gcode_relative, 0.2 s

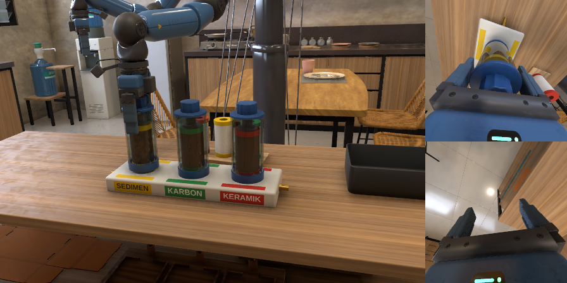R 621 -150 294, 0 0 -100, 0 100 0, 94. L 565 526 163, 0 0 -100, -53 -85 0, 89. Base. Camera 732 1419 409, -35 -88 -32, -92 39 -4

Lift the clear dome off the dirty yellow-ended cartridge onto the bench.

T2 G91 G1 X0.3 Y0.2 Z-0.1 A0.0 B0.0 C-22.6 S89.5
